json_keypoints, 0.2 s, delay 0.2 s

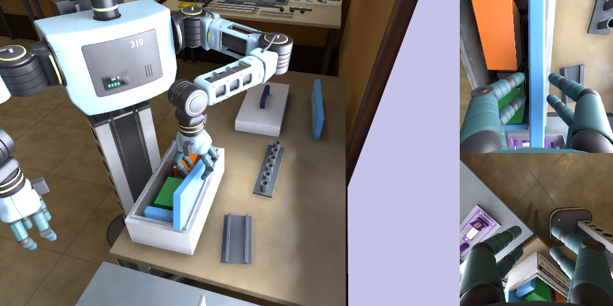R 364 -339 189, 0 0 -100, -100 6 0, 41, tips 19 -29 131, 19 29 131, -19 29 131, -19 -29 131. L 382 34 154, 1 2 -100, 78 63 2, 33, tips 18 24 131, 19 -25 131, -19 -24 131, -19 24 131. Base. Camera 901 -250 735, -60 45 -66, 60 80 0
{"right": {"points": [364.2, -339.2, 308.7, 394.6, -341.0, 188.6, 333.3, -337.4, 188.8], "thumb": [18.6, -28.6, 131.3], "index": [18.6, 29.1, 131.1], "middle": [-18.6, 29.1, 131.4], "ring": [-18.6, -28.8, 130.8]}, "left": {"points": [380.4, 31.8, 274.4, 402.4, 50.8, 155.0, 360.8, 17.5, 153.9], "thumb": [18.5, 24.4, 130.9], "index": [18.6, -25.1, 131.3], "middle": [-18.6, -24.2, 131.0], "ring": [-18.6, 24.3, 131.1]}, "base": [0.0, 0.0, 0.000]}

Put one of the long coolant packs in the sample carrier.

{"right": {"points": [363.6, -338.9, 308.8, 394.1, -340.9, 188.8, 332.8, -337.3, 188.9], "index": [18.6, 29.1, 131.2], "middle": [-18.6, 29.0, 131.4], "ring": [-18.6, -28.7, 130.9]}, "left": {"points": [363.1, 57.9, 272.9, 401.8, 53.6, 156.3, 360.1, 19.7, 156.0], "thumb": [18.5, 24.1, 131.0], "index": [18.6, -25.2, 131.5], "middle": [-18.6, -24.7, 131.1], "ring": [-18.6, 24.6, 131.0]}, "base": [0.0, -0.1, 0.000]}
